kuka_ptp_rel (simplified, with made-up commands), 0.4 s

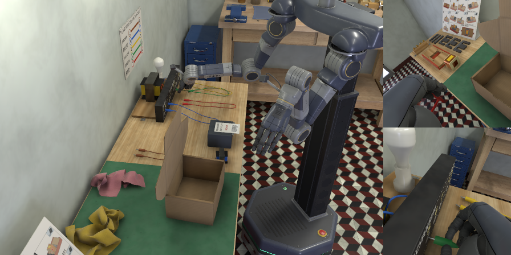R joints 58 30 -44 62 -23 -76 120, 446 -584 30, 35 -24 -91, -56 -83 0, 1, tips 17 35 106, 18 57 109, 7 44 67, -10 42 59, -22 41 54. L joints -1 34 20 123 -15 -116 13, 447 302 306, 13 -17 -98, -78 -63 0, 96, tips 15 12 123, 21 -106 124, 4 -106 125, -13 -107 122, -28 -104 102. Torso joints 666. Base. Camera 1038 1193 1089, -29 -77 -57, -93 36 -1

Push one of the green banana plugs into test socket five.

R: GRIP(0.0)
R: SET_thumb({thumb_x 0.9, thumb_y 6.4, thumb_z -3.3})
R: SET_index({index_x 1.8, index_y -7.2, index_z -5.1})
R: SET_middle({middle_x 0.0, middle_y 0.3, middle_z -1.5})
R: SET_ring({ring_x 0.5, ring_y 0.9, ring_z -1.4})
R: SET_little({little_x -0.3, little_y -0.1, little_z -1.4})
